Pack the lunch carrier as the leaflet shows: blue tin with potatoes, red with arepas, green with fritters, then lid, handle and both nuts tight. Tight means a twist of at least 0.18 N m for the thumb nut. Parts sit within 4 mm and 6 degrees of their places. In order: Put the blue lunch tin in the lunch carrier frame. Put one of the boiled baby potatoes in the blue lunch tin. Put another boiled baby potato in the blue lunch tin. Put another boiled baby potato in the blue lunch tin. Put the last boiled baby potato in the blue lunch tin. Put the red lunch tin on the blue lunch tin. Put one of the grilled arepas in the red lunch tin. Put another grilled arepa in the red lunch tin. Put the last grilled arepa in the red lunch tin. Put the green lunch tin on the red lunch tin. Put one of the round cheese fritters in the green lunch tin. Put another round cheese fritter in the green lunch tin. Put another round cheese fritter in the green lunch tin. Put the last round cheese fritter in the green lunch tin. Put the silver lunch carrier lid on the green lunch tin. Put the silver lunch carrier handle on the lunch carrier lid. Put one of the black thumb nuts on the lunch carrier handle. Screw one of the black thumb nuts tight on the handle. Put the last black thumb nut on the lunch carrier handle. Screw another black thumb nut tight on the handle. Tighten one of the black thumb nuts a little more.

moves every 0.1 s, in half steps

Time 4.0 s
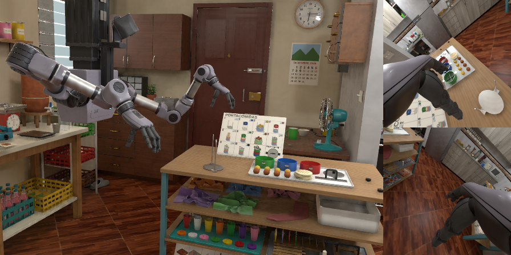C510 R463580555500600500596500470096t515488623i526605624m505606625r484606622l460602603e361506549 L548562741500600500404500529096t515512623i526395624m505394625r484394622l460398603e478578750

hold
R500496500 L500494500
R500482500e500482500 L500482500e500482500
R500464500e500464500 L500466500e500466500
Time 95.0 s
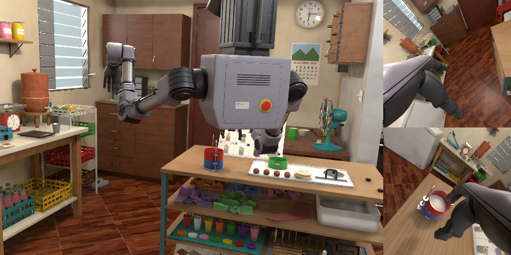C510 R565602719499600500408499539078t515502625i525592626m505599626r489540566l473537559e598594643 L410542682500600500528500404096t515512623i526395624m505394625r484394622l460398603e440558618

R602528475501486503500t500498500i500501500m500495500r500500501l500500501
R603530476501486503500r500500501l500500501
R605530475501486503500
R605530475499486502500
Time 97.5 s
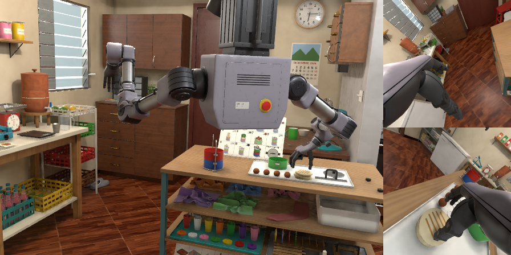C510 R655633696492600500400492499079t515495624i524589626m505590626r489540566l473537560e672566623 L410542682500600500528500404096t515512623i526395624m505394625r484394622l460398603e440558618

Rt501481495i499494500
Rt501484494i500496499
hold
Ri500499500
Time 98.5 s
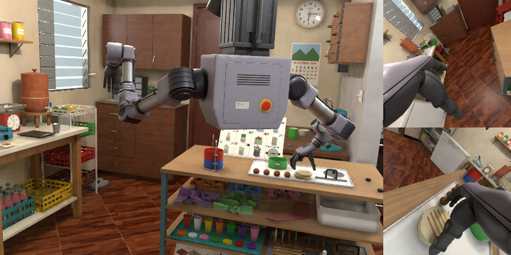C510 R655636696492600500400492499094t516476618i524584626m505585626r489540566l473537560e670569624 L410542682500600500528500404096t515512623i526395624m505394625r484394622l460398603e440558618

R502528501
R502516501
hold
hold
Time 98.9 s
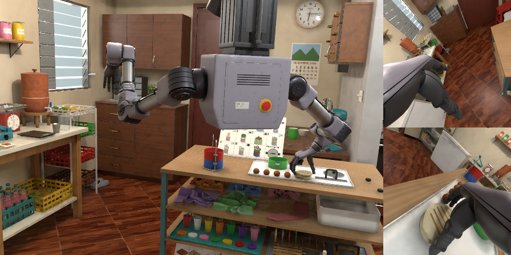C510 R655640696492600500400492499094t516476618i524584626m505585626r489540566l473537560e667571625 L410542682500600500528500404096t515512623i526395624m505394625r484394622l460398603e440558618

R500500500
Ri499492500m500493500
Ri499490500m500491501
Ri499490500m500491500
Ri499491500m500490500
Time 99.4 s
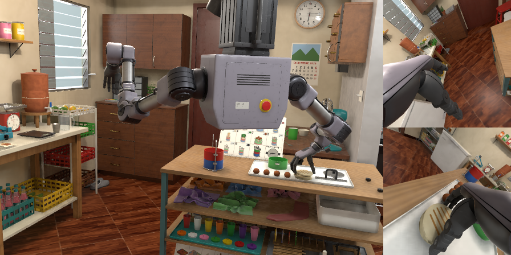C510 R655640696492600500400492499085t516475618i523575626m505576626r489540566l473537560e667571625 L410542682500600500528500404096t515512623i526395624m505394625r484394622l460398603e440558618

Rt500502501i499491500m500490499
Rt500504502i499491500m500490499
Ri499491499m500490498
Rm500489498
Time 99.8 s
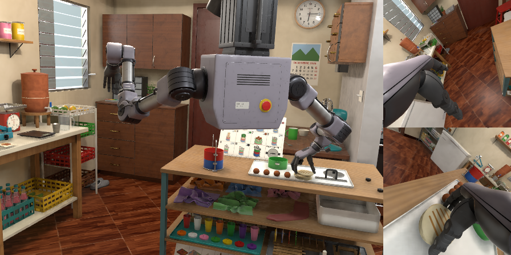C510 R655640696492600500400492499081t516474617i523571627m505570626r489540566l473537560e667571625 L410542682500600500528500404096t515512623i526395624m505394625r484394622l460398603e440558618

Rt499506503
hold
hold
R494478501
R481454504501500503500
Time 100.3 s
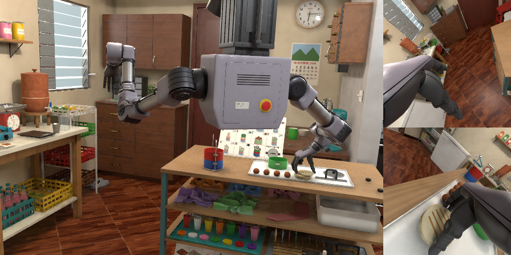C510 R655639696492600500400492499080t516474617i522569626m505568627r489540566l473537560e668570624 L410542682500600500528500404096t515512623i526395624m505394625r484394622l460398603e440558618

R452448513500498507500
R420458521499498509500
R403466525499498512500
R400466526499498512500
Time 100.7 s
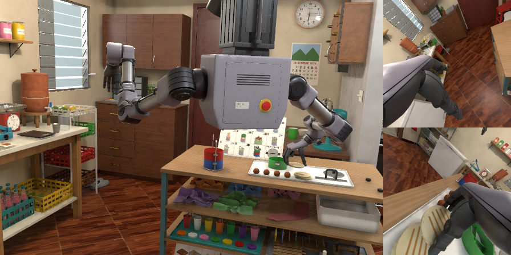C510 R640629700486599500401486498080t516474617i522569626m505568627r489540566l473537560e668571625 L410542682500600500528500404096t515512623i526395624m505394625r484394622l460398603e440558618

R400466526498498513500
R397466526498500513500
R399468528501500513500
R403468525501498513500
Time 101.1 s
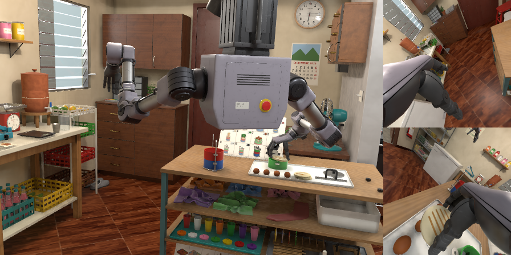C510 R619622706478597499403478497079t516474617i522569626m505568627r489540566l473537560e659578630 L410542682500600500528500404096t515512623i526395624m505394625r484394622l460398603e440558618

R403468525499498512500
R400468526499498512500
R400468526499498512500
R399466528501500513500
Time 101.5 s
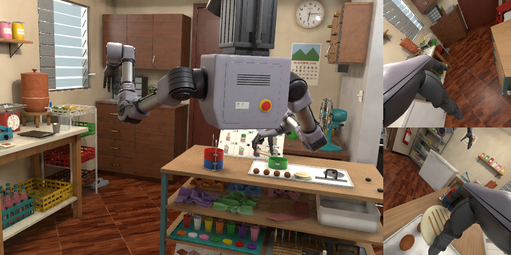C510 R598616711469595498405469495079t516474617i522569626m505568627r489540566l473537560e645585637 L410542682500600500528500404096t515512623i526395624m505394625r484394622l460398603e440558618

R401468527499500512500
R403470525499498512500
R403468525499498512500
R403468525499500512500
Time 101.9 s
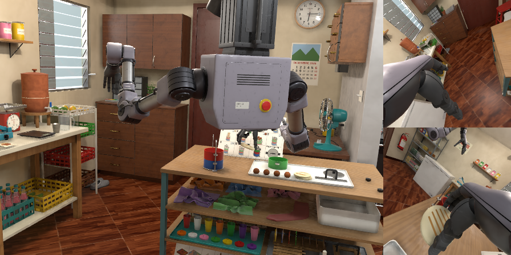C510 R577609717461592497408461495079t516474617i522569626m505568627r489540566l473537560e628588644 L410542682500600500528500404096t515512623i526395624m505394625r484394622l460398603e440558618

R400468526501500513500
R399466528501498513500
R403468525499498512500
R403468525499500512500
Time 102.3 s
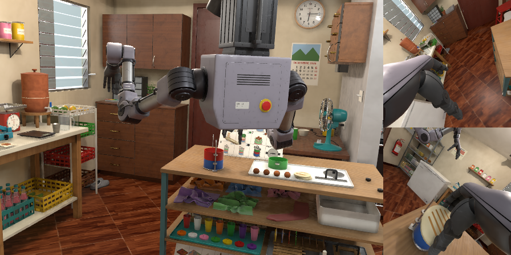C510 R556602722454588496412453494079t516474617i522569626m505568627r489540566l473537560e611587651 L410542682500600500528500404096t515512623i526395624m505394625r484394622l460398603e440558618

R398470525499500512500
R405480525500500510500
R429518519502500508500
R459558511501500506500
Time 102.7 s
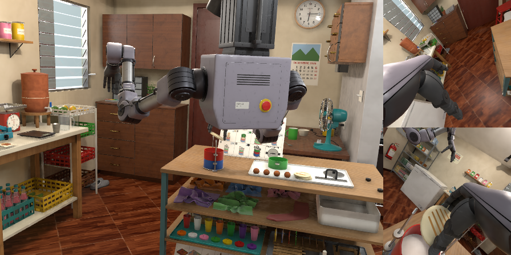C510 R536599727447585496416447494079t516474617i522569626m505568627r489540566l473537560e596582656 L410542682500600500528500404096t515512623i526395624m505394625r484394622l460398603e440558618

R483568503
R496550502
R500526500
hold
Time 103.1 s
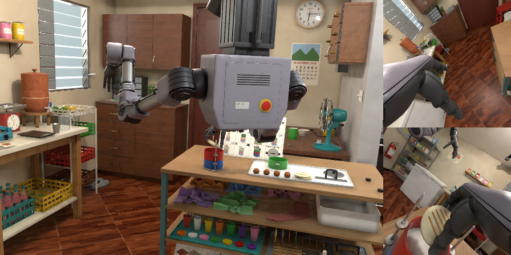C510 R534610728446584496416446494079t516474617i522569626m505568627r489540566l473537560e594582656 L410542682500600500528500404096t515512623i526395624m505394625r484394622l460398603e440558618

hold
hold
hold
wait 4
R501518503501500496500
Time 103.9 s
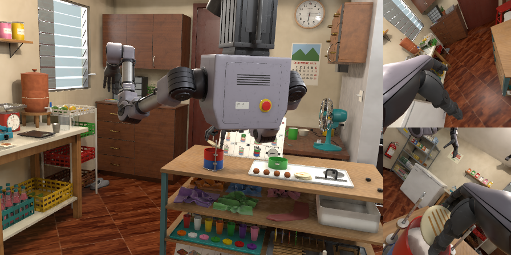C510 R534610728446584496416446494079t516474617i522569626m505568627r489540566l473537560e594582655 L410542682500600500528500404096t515512623i526395624m505394625r484394622l460398603e440558618

R499536502500500493500
R497542501
R500542500
R502542501
